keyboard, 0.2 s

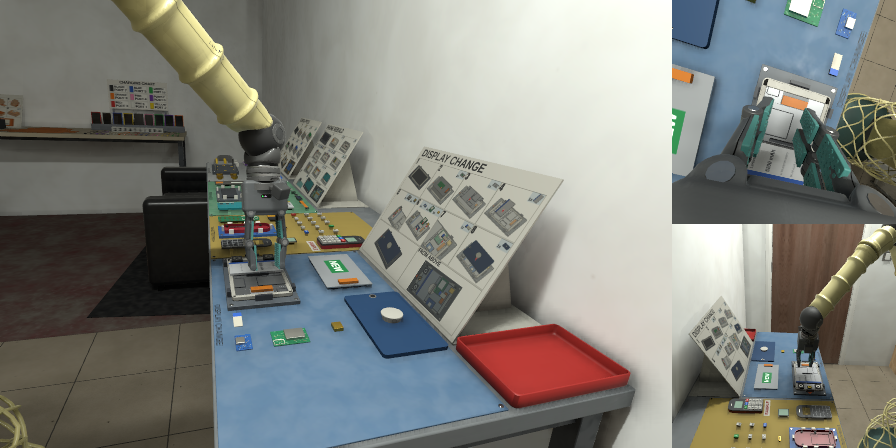R -117 292 715, 8 97 -25, -95 0 -30, 38. Base. Camera 354, 2 29 96, 100 -5 0

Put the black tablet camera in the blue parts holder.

> a17 w40
